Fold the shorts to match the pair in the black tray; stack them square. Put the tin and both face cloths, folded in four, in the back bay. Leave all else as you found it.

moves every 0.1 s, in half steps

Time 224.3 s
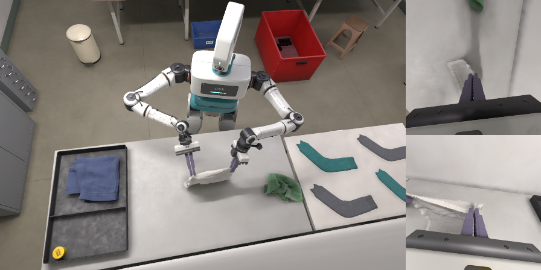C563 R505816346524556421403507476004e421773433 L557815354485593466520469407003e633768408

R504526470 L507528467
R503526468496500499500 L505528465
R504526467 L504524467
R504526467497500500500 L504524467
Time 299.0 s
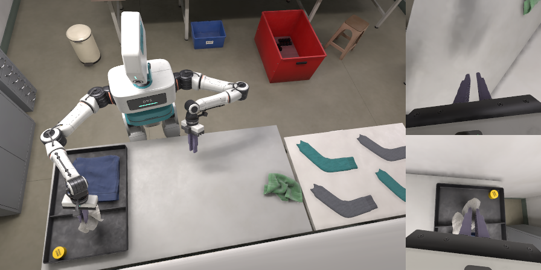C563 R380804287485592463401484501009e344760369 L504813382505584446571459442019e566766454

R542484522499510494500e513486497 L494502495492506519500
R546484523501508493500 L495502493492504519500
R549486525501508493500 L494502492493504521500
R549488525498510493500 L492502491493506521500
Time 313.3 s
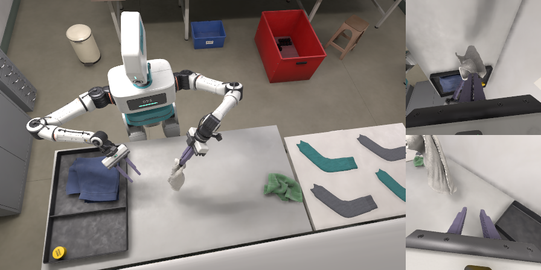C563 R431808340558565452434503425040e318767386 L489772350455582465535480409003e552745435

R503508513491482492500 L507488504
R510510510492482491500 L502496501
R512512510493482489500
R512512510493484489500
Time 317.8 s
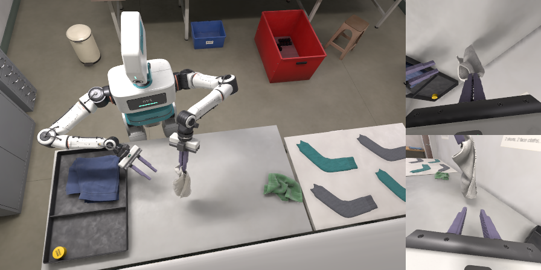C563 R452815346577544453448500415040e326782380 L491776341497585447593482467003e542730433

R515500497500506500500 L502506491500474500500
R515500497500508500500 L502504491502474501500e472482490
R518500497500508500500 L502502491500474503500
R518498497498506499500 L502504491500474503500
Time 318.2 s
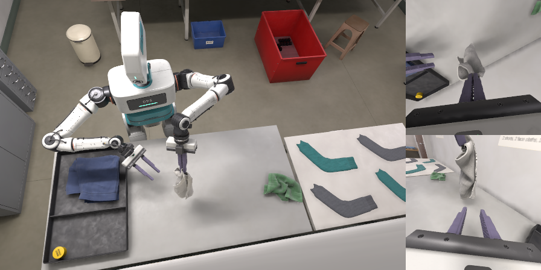C563 R456815345574544449443500418040e331785376 L492777339507585448598483486003e536727431

R515498497498506499500 L502506491502474501500
R515500497500508500500 L502504491502474501500
R517500498500508500500 L504504493499474502500
R518500497500506500500e528502484 L504504493499474502500
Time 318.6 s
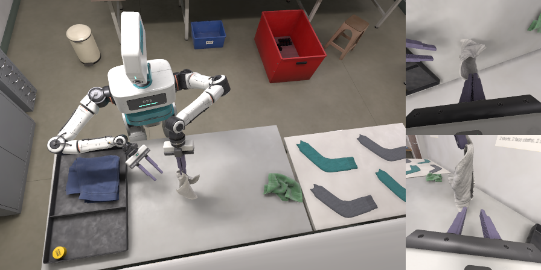C563 R460815345571543445439500421040e337787372 L492778338516586451599485505003e531725428

R517500496500506500500e530502486 L502504491502474501500
R517500496498508499500e530508486 L502506491502474501500
R517502496498508499500 L502506491500474503500
R517500496500506500500 L502504491500474503500
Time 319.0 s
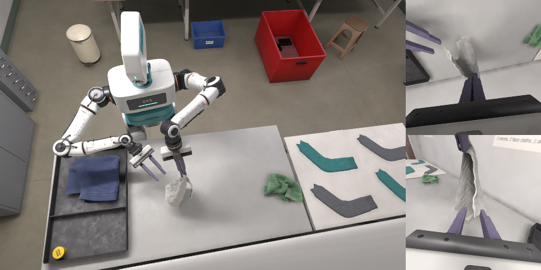C563 R463815344568543441434500425040e344788369 L493779336524586456596486525003e524724424

R517498496500506500500 L501504493502474501500
R517500496500508500500 L501506493500476500500
R515500497500506500500 L502506491500478500500
R514500499500504500500 L504504493502480501500
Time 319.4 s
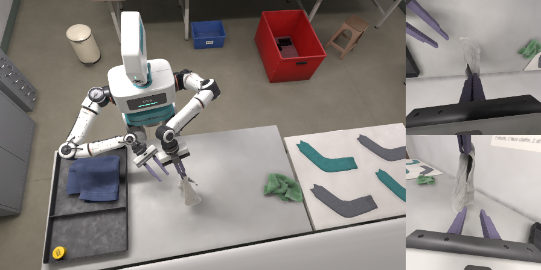C563 R467815343565543438431500428040e350790367 L493780334531587461590487542003e518724420

R511500496500504500500 L499502494500482503500
R510500498500504500500 L501502496499486502500
R507500498498504499500 L501502496500490500500
R506500499 L500502497500492500500
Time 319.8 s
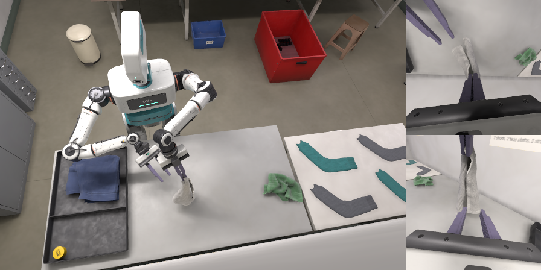C563 R469815342563542435429500430040e354791366 L493781333534587465585488551003e514725417

hold
hold
hold
hold
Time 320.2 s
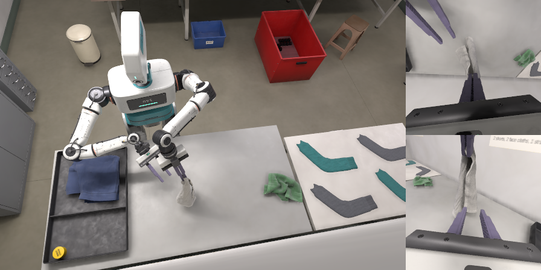C563 R470815342563542435428500430040e355791366 L493781333534587466584488553003e514725417

hold
hold
hold
hold
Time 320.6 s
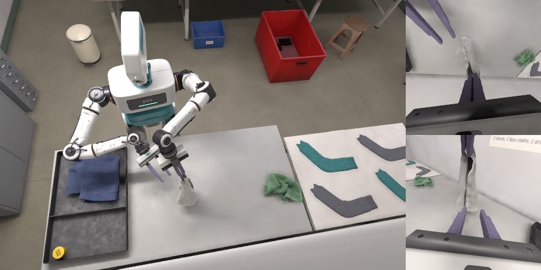C563 R470815342563542435429500430040e355791366 L493781333534587466584488553003e514725417

hold
hold
hold
hold
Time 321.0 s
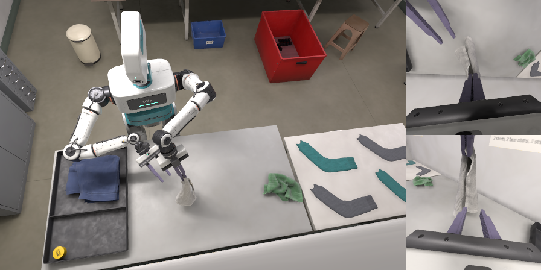C563 R470815342563542435429500430040e355791366 L493781333534587466584488553003e514725417

hold
hold
hold
hold
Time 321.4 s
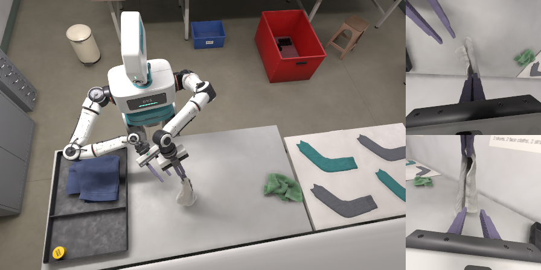C563 R470815342563542435429500430040e355791366 L493781333534587466584488553003e514725417

hold
hold
hold
hold
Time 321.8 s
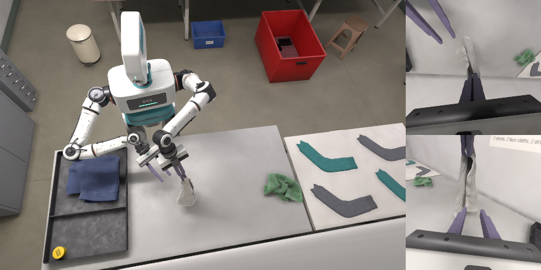C563 R470815342563542435429500430040e355791366 L493781333534587466584488553003e514725417

hold
hold
hold
hold
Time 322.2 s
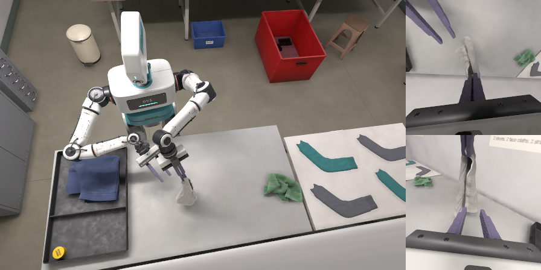C563 R470815342563542435429500430040e355791366 L493781333534587466584488553003e514725417

hold
hold
hold
hold
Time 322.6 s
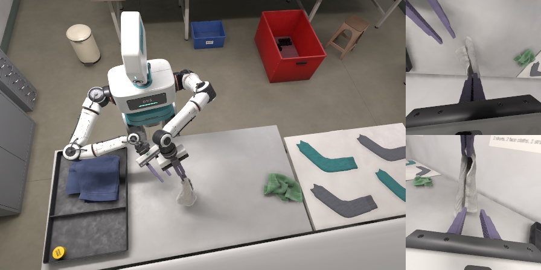C563 R470815342563542435429500430040e355791366 L493781333534587466584488553003e514725417

hold
hold
hold
hold
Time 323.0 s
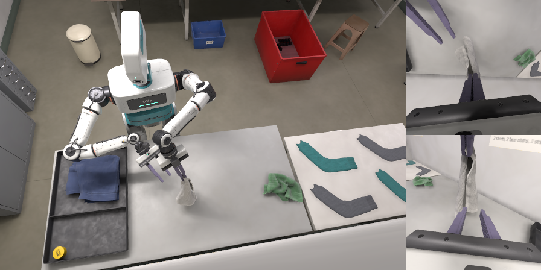C563 R470815342563542435429500430040e355791366 L493781333534587466584488553003e514725417

hold
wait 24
R496500502 L502494501500502500500
R492500504500498500500 L502490501500504500500
R486500504500496500500 L500486503500508500500
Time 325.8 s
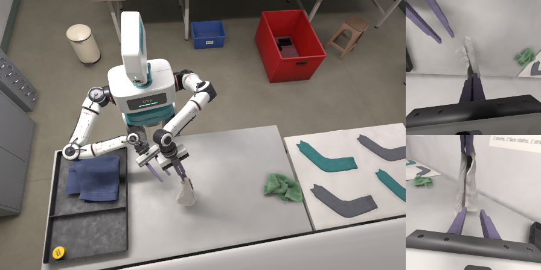C563 R469815342564542435429500430040e353791366 L494780333534587465585488551003e514725418

R485500506500496500500 L500482503500510500500
R481500508500496500500 L500478503500512500500
R477500509502494501500 L501476506500514500500
R474500510500492500500 L501472506500518500500
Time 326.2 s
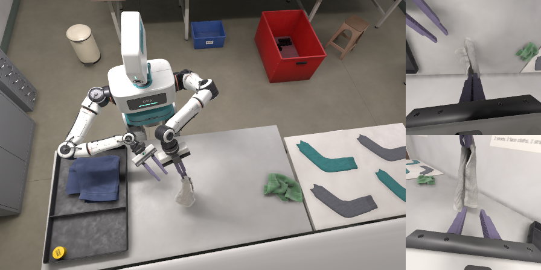C563 R464815344566543438432500427040e347790368 L494775334530587462590488543003e517723420

R474498510500492500500 L501470506500520500500
R474500510500492500500 L501474506500522500500
R476500507500490500500 L501478506500524500500
R481502505500490500500 L501482506500526500500
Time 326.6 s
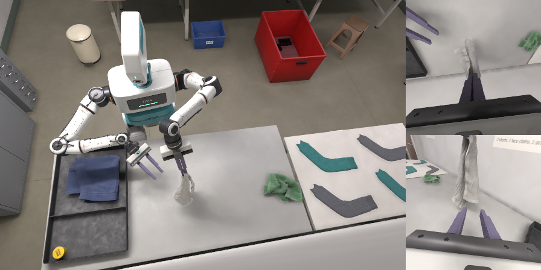C563 R459815346570542443437500423040e337788373 L494769335524587458595488527003e522722423

R485500503500492500500 L499488507500526500500
R489500501500492500500 L501494506500524500500
R490500500501492498500 L501496506500524500500
R488500498501492498500 L501496506501524498500
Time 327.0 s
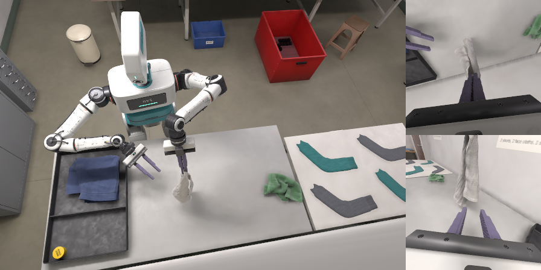C563 R456815346574542447442500419040e331786376 L494767336515587454599488509003e528723427

R488500498500492500500 L499496507501524498500
R490500500500492500500 L499496507500524500500
R492500501500492500500 L501498506500524500500
R492500501500494500500 L501498506500524500500e520504514
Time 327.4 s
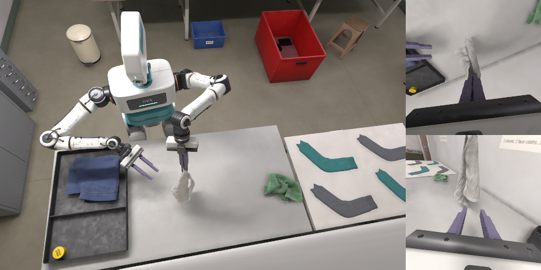C563 R454814346577542452447500415040e326784379 L494767338507587452599487491003e533725429

R491500498500494500500 L499496507498524499500
R493500499498492499500 L498496509498524499500
R494502501500492500500 L499498507500524500500
R494502501500492500500 L501498506501524498500
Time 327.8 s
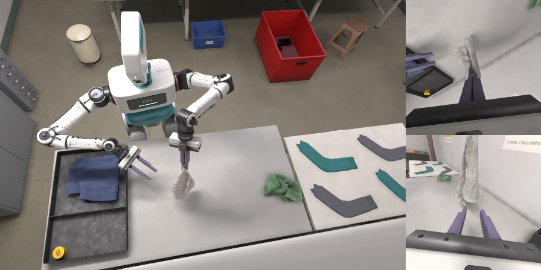C563 R452815346580542456452500412040e323782382 L494766339499587451595486473003e537727431

R494500501500492500500 L501498508501524498500
R496500502500492500500 L499498507500524500500
R499500502500492500500 L499500507500524500500
R500500500500494500500 L499500507498524499500
